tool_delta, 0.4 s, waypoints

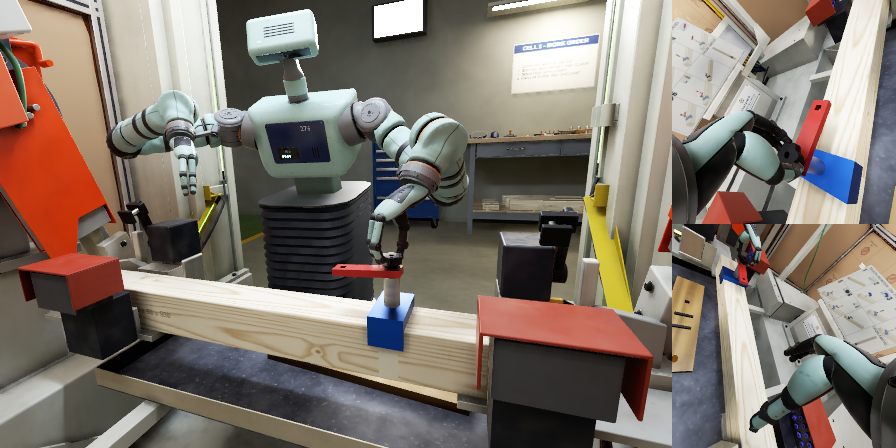R -323 71 762, 0 100 1, 32 1 -95, 81, tips 13 -10 103, 18 89 104, 3 90 105. L 80 171 527, 1 100 0, 82 -1 58, 26, tips 13 -20 104, 18 -58 105, 3 -59 105. Base. Camera 870, -1 21 98, 100 4 0

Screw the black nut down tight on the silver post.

R500500500t500500500i500500500 L499501501501500610486t500496500i500502500m500501500 B500500500
